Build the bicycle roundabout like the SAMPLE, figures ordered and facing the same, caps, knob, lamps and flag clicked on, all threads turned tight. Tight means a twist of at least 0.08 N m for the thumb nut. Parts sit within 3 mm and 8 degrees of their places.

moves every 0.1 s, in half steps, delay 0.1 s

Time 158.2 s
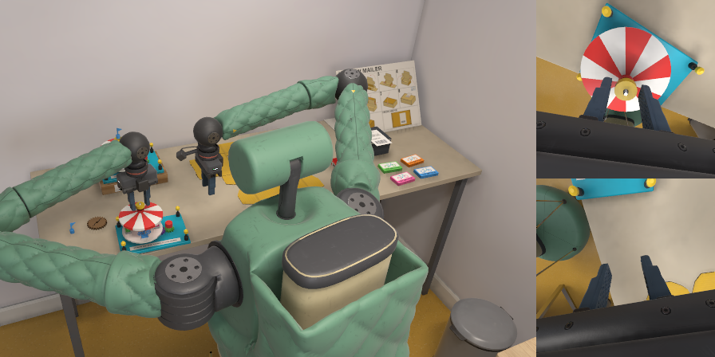C535 R467753590500600500453500588040e580679640 L416757567500600500574500567036e337712470

L501496498500392500500
L503498499500392500500
L501496498500394500500e500500504
L501496498502420501500
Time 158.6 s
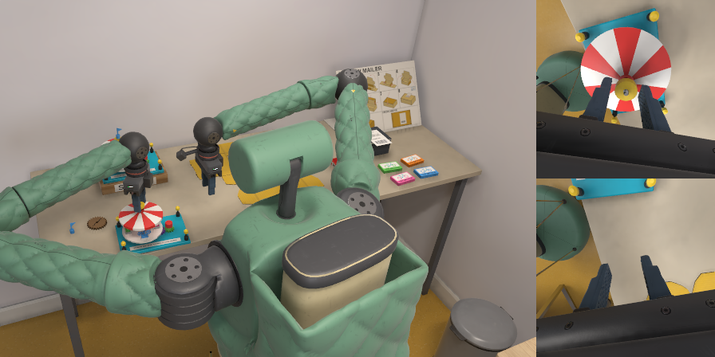C535 R467753590500600500453500588040e580679640 L416757567500600500501500600036e337712469

L503496499502464501500
hold
hold
L501498498500508500486
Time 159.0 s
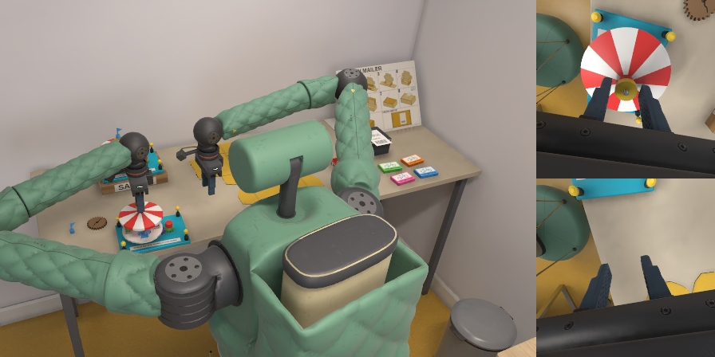C535 R467753590500600500453500588040e580678640 L416756567500600501465499594036e337711469

L501498498500544500500
L503498499500584500500e501506509
L502498501499604502500
L503498499499606502500
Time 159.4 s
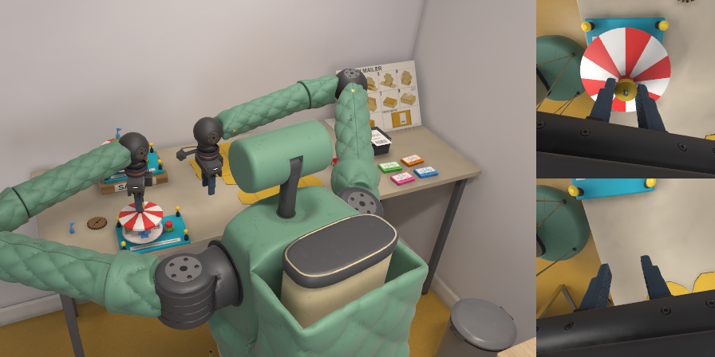C535 R467753590500600500453500588040e580678640 L416757567500600501498499600027e337711469

L503500499500608500500e500504504
L503502499500608500500
L503502499499608502500
L503502499499610502500
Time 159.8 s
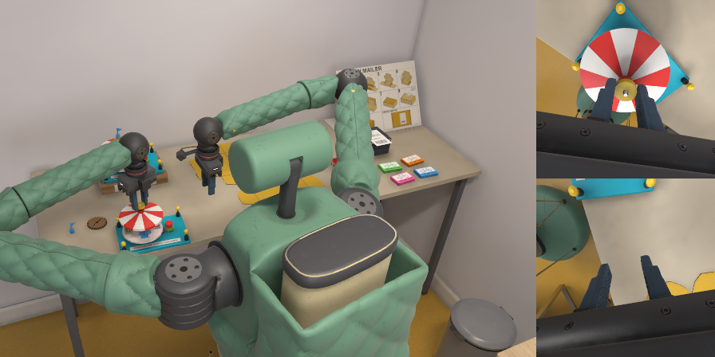C535 R467753590500600500453500588040e580679640 L416757567500600501570499571027e337712469

L503502499498608499500e502510507
L503502499498608499500
L503502499499610502500
L501502498499608502500e502508507
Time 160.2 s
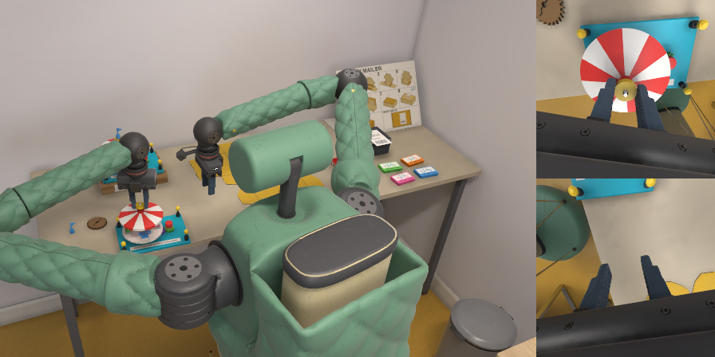C535 R467753590500600500453500588040e580678640 L416757567501600500600499507027e337713470

L501502498500610500500
L501502498500610500500
L501502498499608502500e502502507
L501502498499606502500
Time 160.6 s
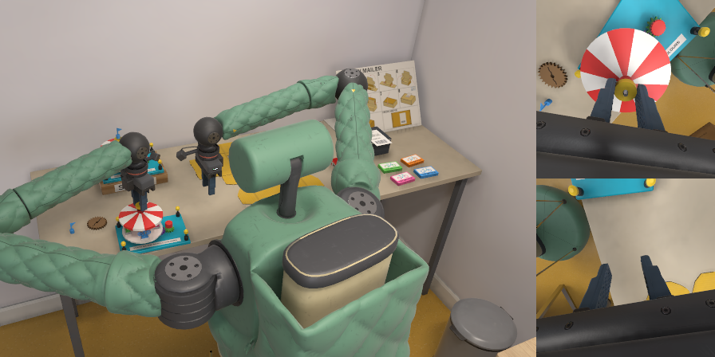C535 R467753590500600500453500588040e580678640 L416757567500600500565500424027e337714470

L501502498500608500500
L503502499500610500500
L501502498500608500500e502504505
L501502498500608500500
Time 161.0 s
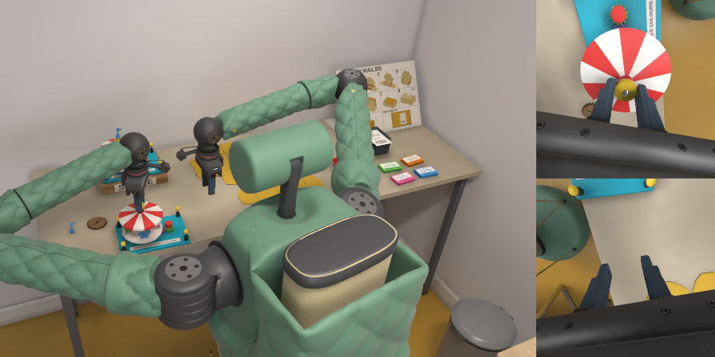C535 R467753590500600500453500588040e580678640 L416757567500600500490500401027e337714470

L501502498500608500500
L503502499499606502500
L503502499500606500500e500504504
L503502499500610500500
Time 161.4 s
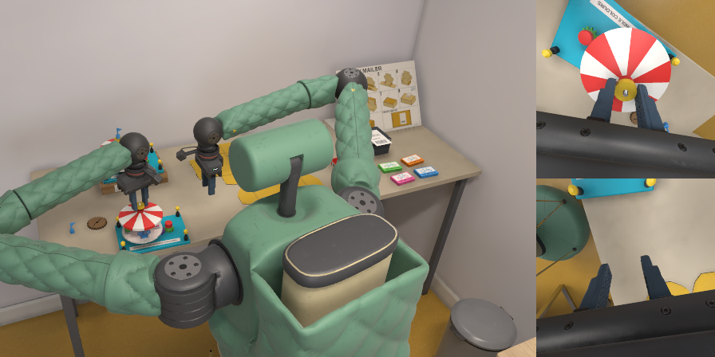C535 R467754590500600500453500588040e580678640 L416757567500600500421500439027e337715470

L503500499500610500500
L503498499500608500510
L503498499500552500509
L503496499500464500500e499498502
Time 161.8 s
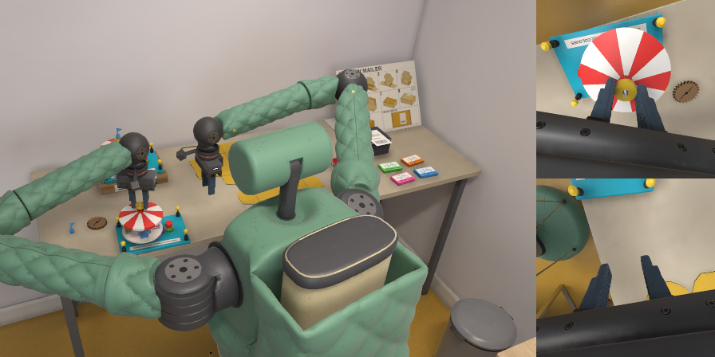C535 R467753590500600500453500588040e580679640 L416757567500600500401500516027e337715470

L503496499500410500500
L503496499500392500500
L503498499500390500500e500500504
L501496498500392500500
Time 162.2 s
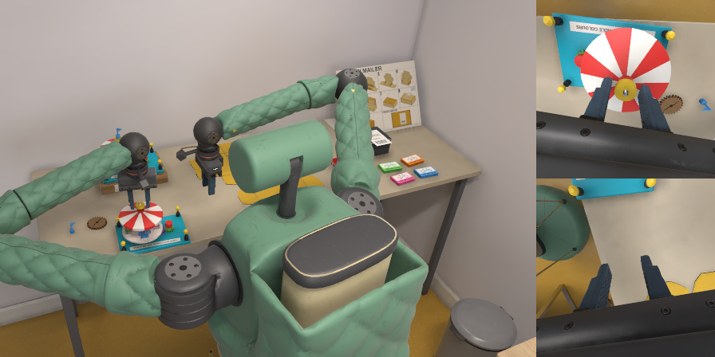C535 R467754590500600500453500588040e580678640 L416757567500600500406500467036e337715470

L503496499500392500500
L503498499500394500500
L503498499500390500500e500498504
L503498499500392500500
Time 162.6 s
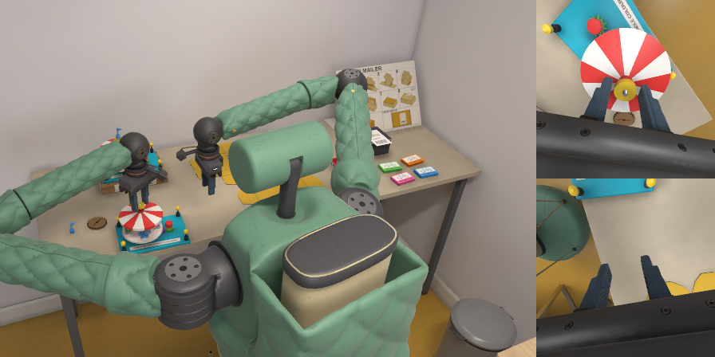C535 R467753590500600500453500588040e580678640 L416757567500600500459500409036e337714470

L502496501500392500500
L502496501500392500500
L501498498500390500500e503498508
L501498498500390500500
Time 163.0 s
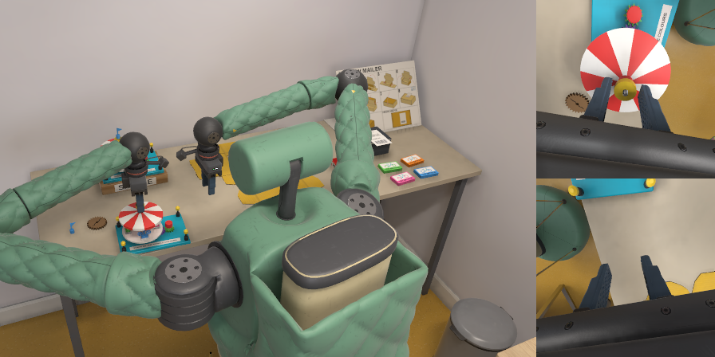C535 R467753590500600500453500588040e580679640 L416757567500600500529500404036e337714470

L503496499500390500500
L503498499500394500500
L500498500500394500500e499498502
L500498500500392500500
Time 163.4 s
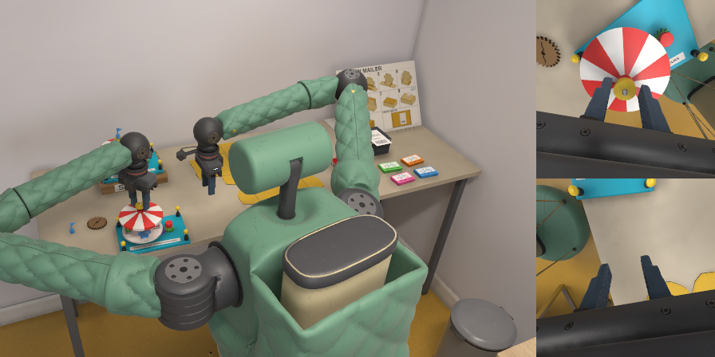C535 R467753590500600500453500588040e580679640 L416757567500600500594500465036e337713470

L503496499500392500500
L503496499500390500500e500500504
L501498498500392500500
L501498498502392501500
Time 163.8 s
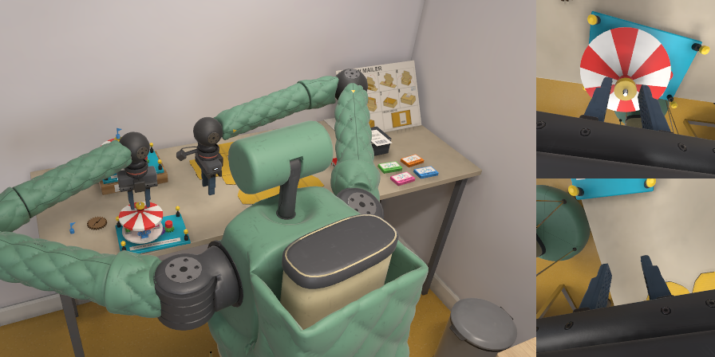C535 R467753590500600500453500588040e580679640 L416757567500600500593500536036e337712470

L503498499502394501500e500502504
L503496499500392500500
L501496498500392500500
L501496498500390500500e500500504
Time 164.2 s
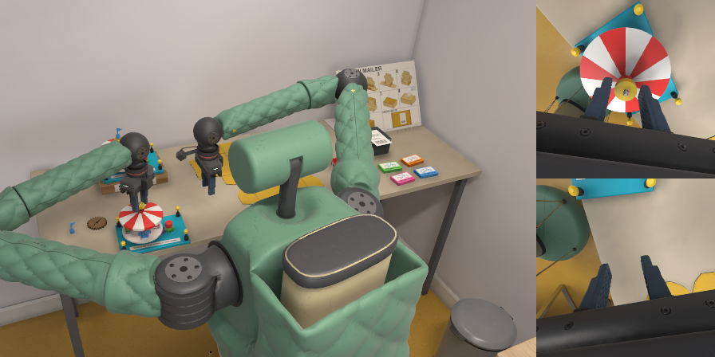C535 R467753590500600500453500588040e580678640 L416757567500600500529500596036e337711469

L503496499501406498500
L503496499502446501500
hold
L503498499500498500500
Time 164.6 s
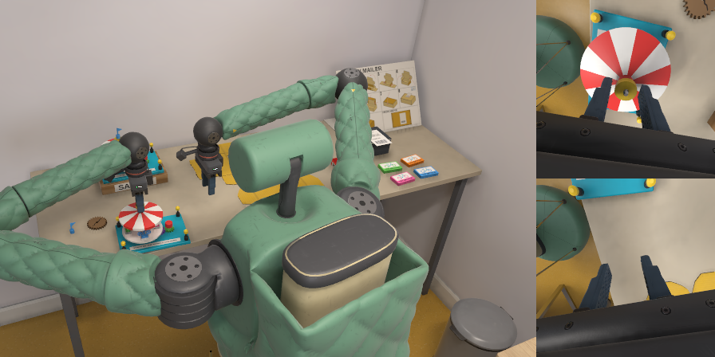C535 R467754590500600500453500588040e580678640 L416757567500600501466499594036e337711469

hold
L501498498500514500487
L501496498500554500500e500502504
L503496499500590500500
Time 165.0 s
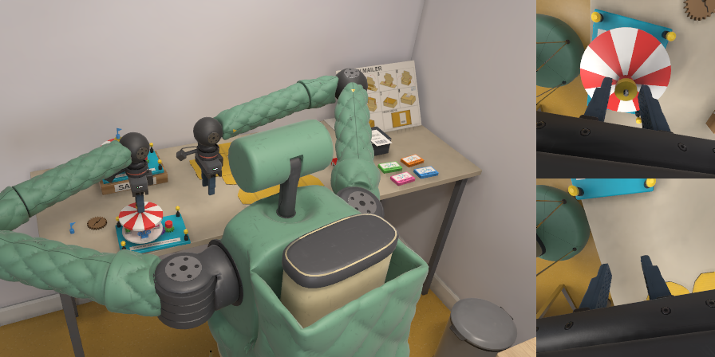C535 R467753590500600500453500588040e580678640 L416757567500600500468500595035e337711469

L503498499500606500500
L503498499500606500500e502508507
L503500499500610500500
L503500499499610502500
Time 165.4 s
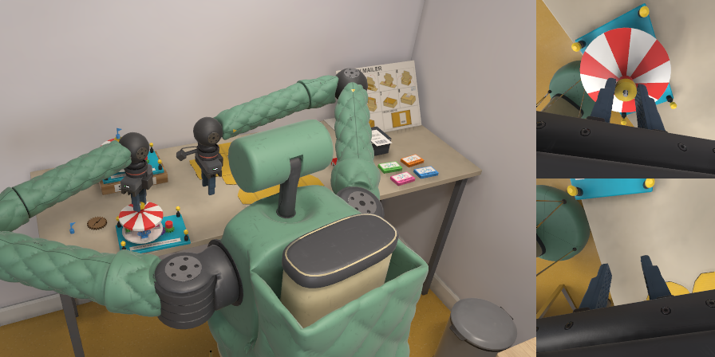C535 R467753590500600500453500588040e580678640 L416757567500600500539499592027e337711469

L503502499499608502500e500504506
L503502499500610500500
L503502499500610500500
L503502499499610502500
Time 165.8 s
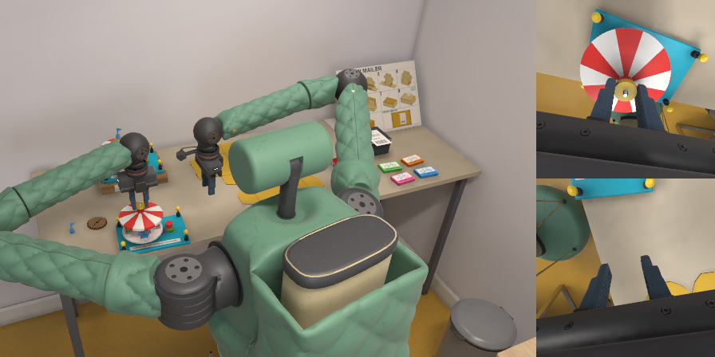C535 R467753590500600500453500588040e580679640 L416757567500600501594500534027e337712469

L501502498499610502500e502506507
L501502498500606500500
L501502498500608500500
L501502498499610502500e502508507
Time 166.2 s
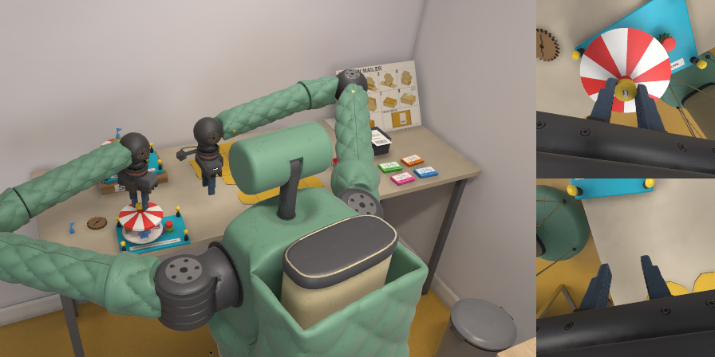C535 R467754590500600500453500588040e580679640 L416757567500600501589500455027e337713469

L501502498499608502500
L501502498499610502500
L501502498500608500500e502504505
L501502498500606500500
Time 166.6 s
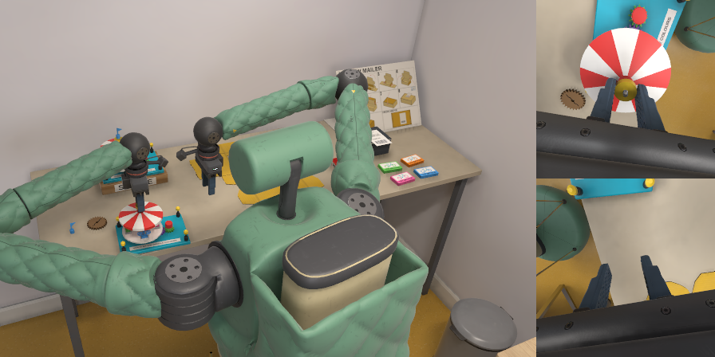C535 R467753590500600500453500588040e580679640 L416757567500600500526500404027e337714470

L501502498499606502500
L503502499499610502500
L503502499500610500500e499508502
L503502499500608500500
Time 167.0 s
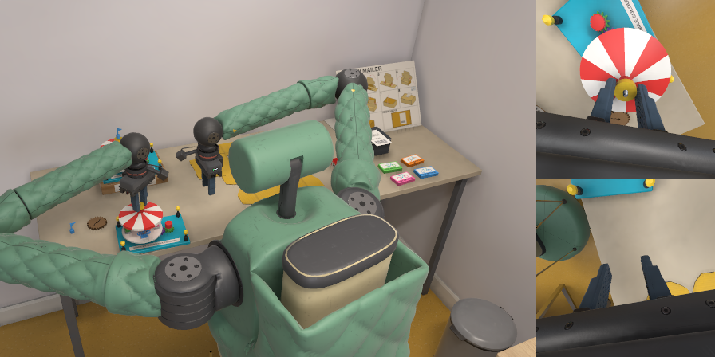C535 R467754590500600500453500588040e580678640 L416757567499600500448500414027e337714470

L503502499500608500500
L503500499500610500500e502508505
L503500499500610500500
L503498499500604500510
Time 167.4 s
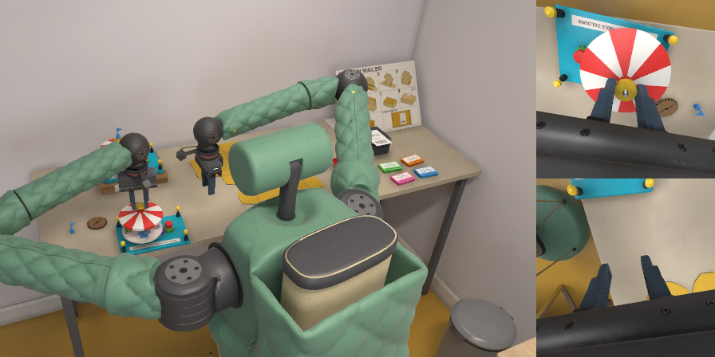C535 R467753590500600500453500588040e580679640 L416757567500600501402500478027e337715470

L503498499500534500509e499502502
L503496499500448500500
L503494499500404500500
L503494499500392500500
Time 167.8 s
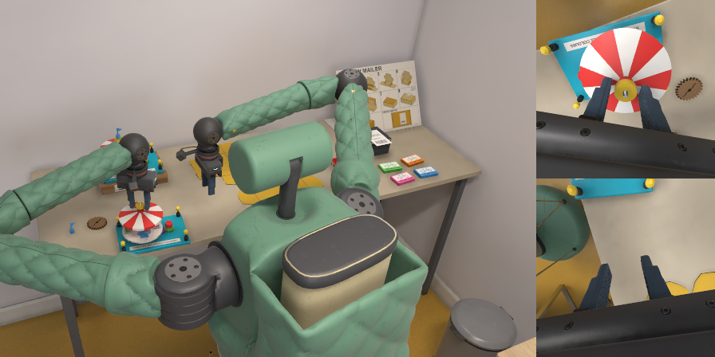C535 R467754590500600500453500588040e580679640 L416757567500600501400500503036e337714469

L501496498500392500500e503500508
L503498499500392500500
L503498499500390500500e502498507
L503500499500392500500
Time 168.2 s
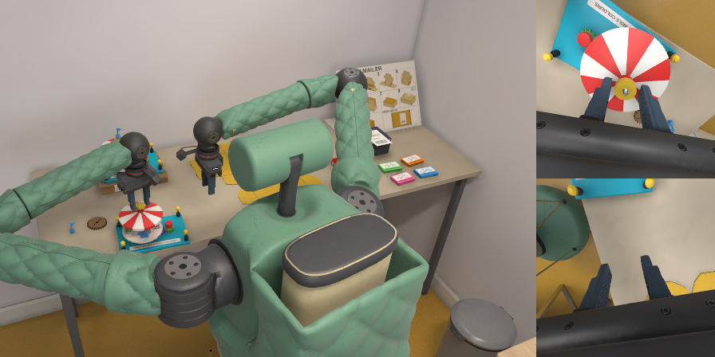C535 R467753590500600500453500588040e580677640 L416756567500600500423500436036e337714470

L502494501500390500500
L503494499500392500500e500500504
L501500498500394500500
L501498498500394500500e499500502
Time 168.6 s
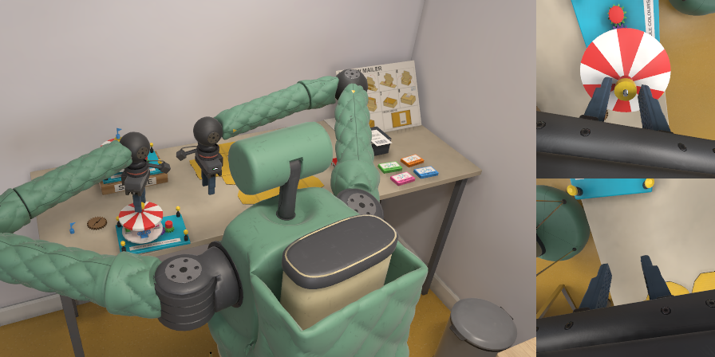C535 R467753590500600500453500588040e580679640 L416757567500600500504500400036e337713470

L503498499500392500500
L502496501500392500500
L502496501500390500500e500500504
L501498498500390500500
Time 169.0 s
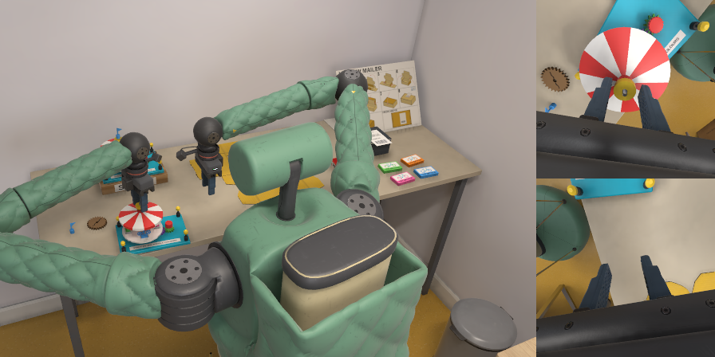C535 R467753590500600500453500588040e580679640 L416757567500600500568500427036e337713470

L501498498502392501500
L503498499502392501500e500498504
L503496499500392500500
L501496498500390500500
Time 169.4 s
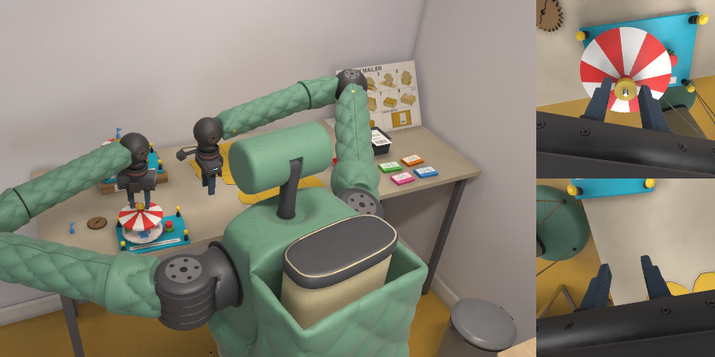C535 R467753590500600500453500588040e580679640 L416757567500600501600500509036e337712469

L501498498500392500500
L503498499501392498500e500502504
L503496499501390498500
L501496498500390500500
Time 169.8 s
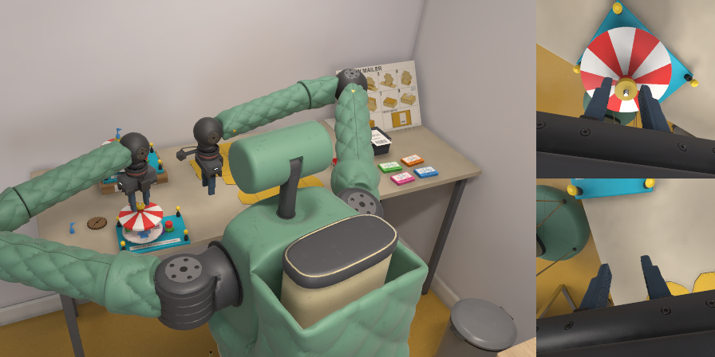C535 R467753590500600500453500588040e580679640 L416757567500600500561500579036e337712469

L501498498500392500500e501498503
L503498499502394501500
L503496499500412500500
L503498499500456500500
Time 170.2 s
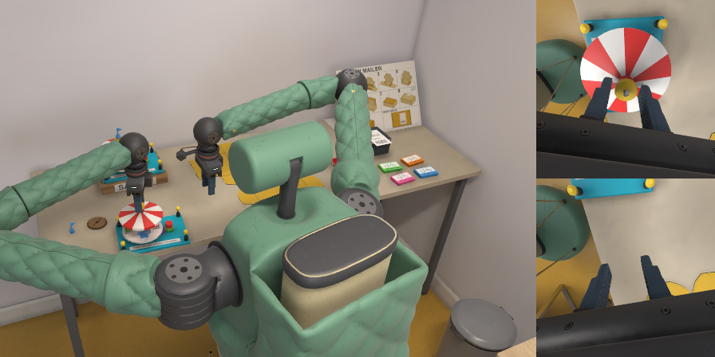C535 R467754590500600500453500588040e580679640 L416757567500600500493500600036e337710469

hold
hold
L501498498500500500500
L501496498500520500487
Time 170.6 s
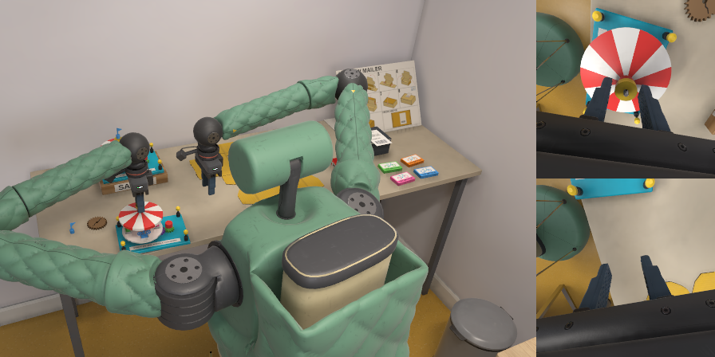C535 R467753590500600500453500588040e580679640 L416757567500600501464499593036e337710469

L503496499500562500500e500502504
L503498499500596500500
L502500501499606502500
L503500499499606502500e501510509
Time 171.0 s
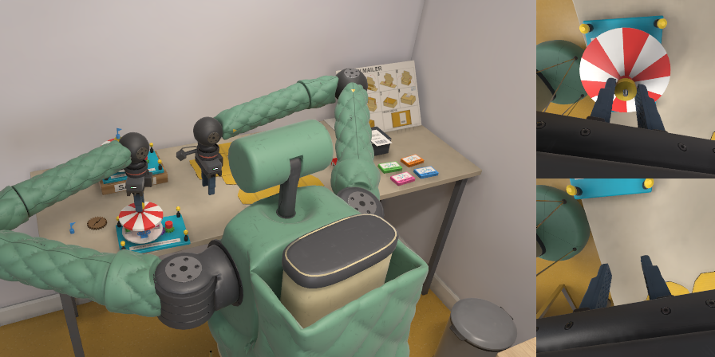C535 R467753590500600500453500588040e580678640 L416757567500600501505499600027e337710469

L503502499500610500500
L503502499500610500500e500508504
L503504499500610500500
L503504499500610500500
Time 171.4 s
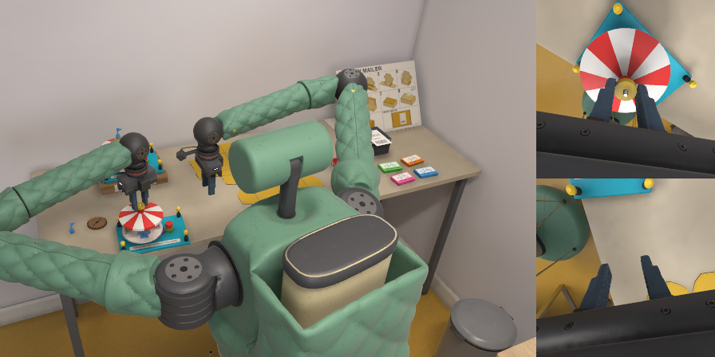C535 R467753590500600500453500588040e580679640 L416757567500600501575500566027e337711469

L503504499499606502500e503508510
L503504499499608502500
L503502499498610499500
L503502499498608499500e502508507
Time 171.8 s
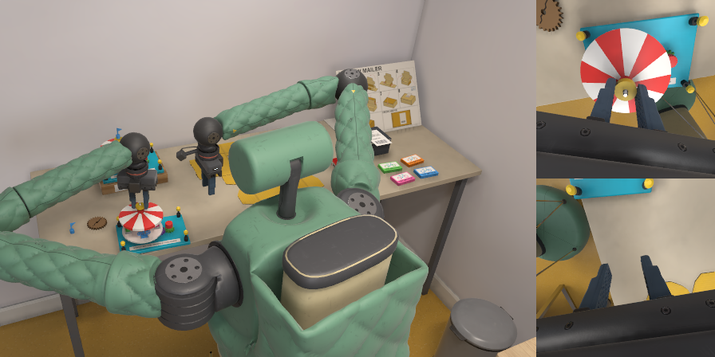C535 R467753590500600500453500588040e580679640 L416757567500600501599500489027e337712470

L503502499500606500500
L501502498500606500500
L501502498500608500500e499508502
L501502498499608502500
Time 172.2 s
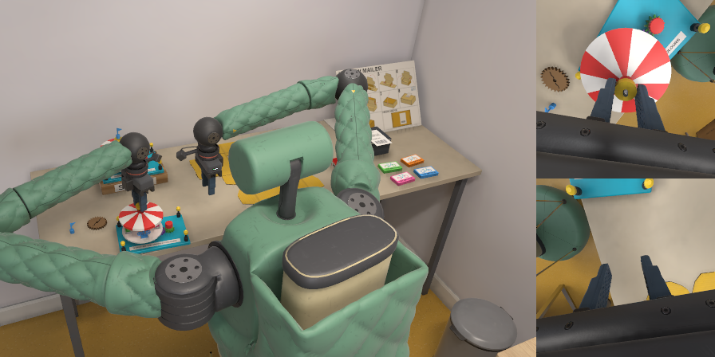C535 R467753590500600500453500588040e580679640 L416757567500600500560500420027e337713470

L501502498499608502500
L503502499500610500500e499508502
L503502499500610500500
L501502498500608500500
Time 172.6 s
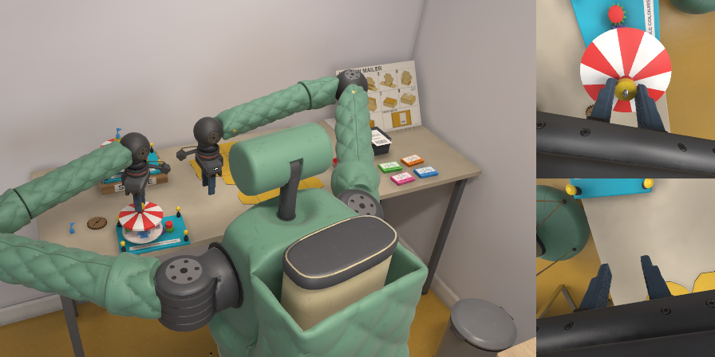C535 R467753590500600500453500588040e580679640 L416757567500600500483500401027e337713470

L501502498500610500500e501506503
L501502498500610500500
L501502498500608500500
L501502498500606500500
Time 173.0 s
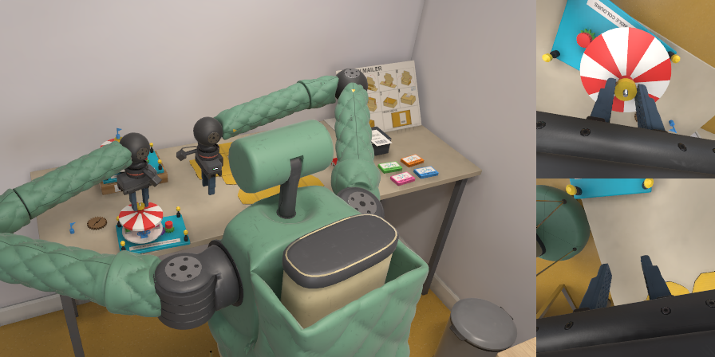C535 R467753590500600500453500588040e580678640 L416757567500600500416500446027e337714469

L501500498500608500500e502504505
L503500499500596500510
L503498499500518500509
L503498499500436500500
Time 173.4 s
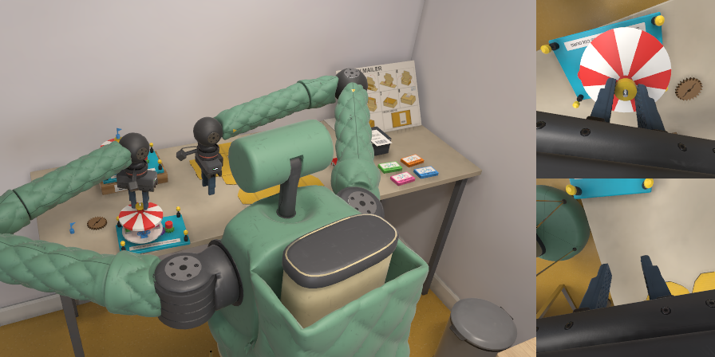C535 R467753590500600500453500588040e580678640 L416757567500600500402500519027e337714469

L503498499500400500500e500500504
L503496499500394500500
L503494499500392500500
L503496499500390500500e500498504
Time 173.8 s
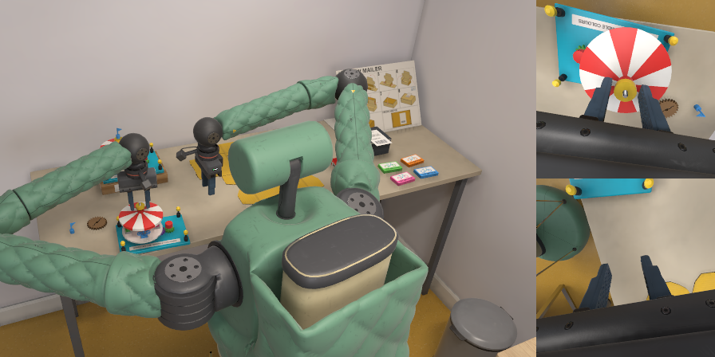C535 R467754590500600500453500588040e580679640 L416757567500600500409500459036e337714469

L503498499500390500500
L502496501500390500500
L502498501500392500500
L501498498500392500500e503500508
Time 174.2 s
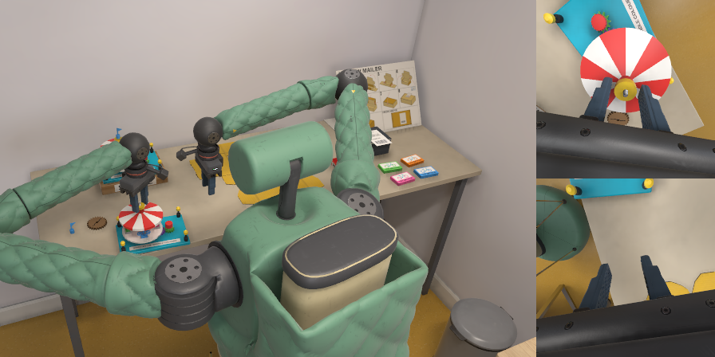C535 R467753590500600500453500588040e580679640 L416757567500600500459500409036e337713470

L501498498500390500500
L503496499500392500500
L503498499500390500500e500500504
L503498499500390500500
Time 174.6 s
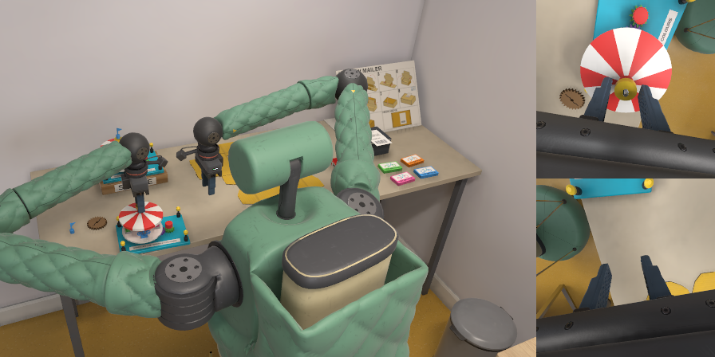C535 R467753590500600500453500588040e580679640 L416757567500600500547500412036e337713470

L503498499500392500500
L501498498500392500500e500498504
L500496500500392500500
L500496500500392500500
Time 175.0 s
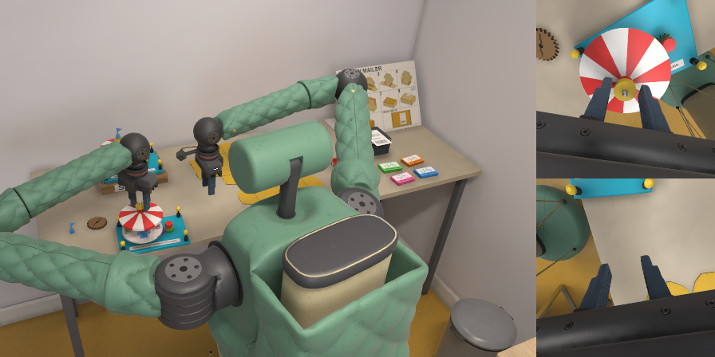C535 R467754590500600500453500588040e580679640 L416757567500600500597500474036e337712469

L503496499500390500500
L503496499500392500500e500500506
L503498499502394501500
L501498498502392501500
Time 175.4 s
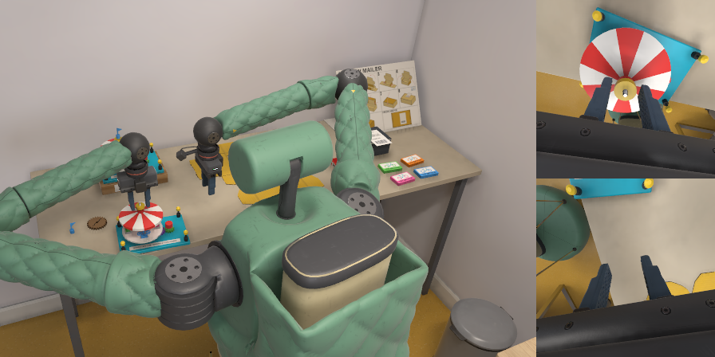C535 R467753590500600500453500588040e580679640 L416757567500600500585500552036e337711470

Re495510502 L501498498500390500500e501500503
L501496498500392500500
L503496499500392500500
L503498499501392498500e501498503
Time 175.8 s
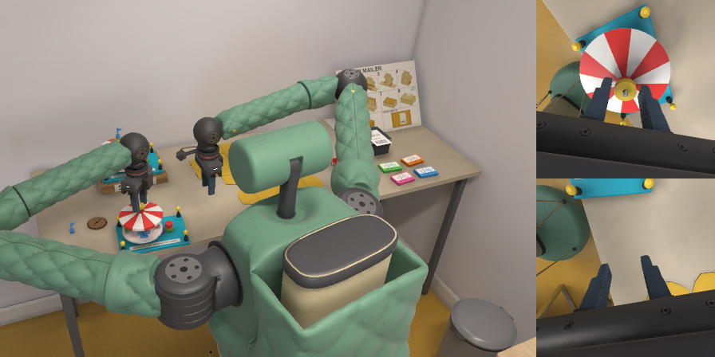C535 R467753590500600500453500588040e580679640 L416757567500600500520500598036e337710469

L503498499500418500500
L501498498500464500500
hold
L503496499502500501500
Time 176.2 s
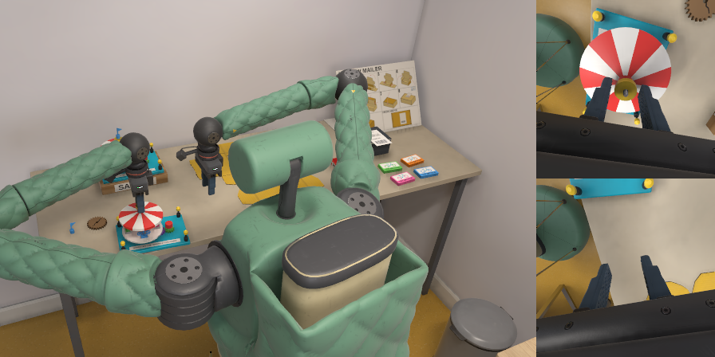C535 R467753590500600500453500588040e580679640 L416757567500600500464500593036e337710469

L503496499
hold
L503498499500490500500
L503498499500476500482
